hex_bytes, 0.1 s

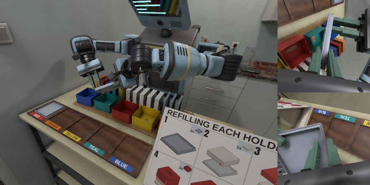R -181 289 553, 39 74 -56, -92 36 -16, 16. L -95 256 531, -52 68 51, -37 -72 59, 12. Base. Camera 1339, 3 49 87, 100 -5 0

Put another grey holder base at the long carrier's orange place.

800800814800800800DB4800800800800800800EBD800800800
